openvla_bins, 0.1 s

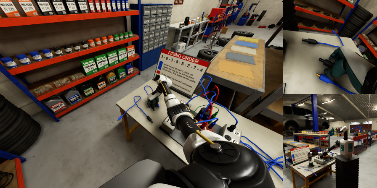R 94 102 816, 4 85 52, -98 14 -16, 23, tips 15 20 124, 15 73 125, 6 43 74, -10 40 66, -21 39 60. Base. Head -30 42. Camera 652, 1 -72 -69

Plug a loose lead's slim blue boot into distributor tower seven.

128 128 128 128 128 128 38 128 128 128 128 128 128 128 128 128 128 128 128 128 128 128 128 128 128 128 128
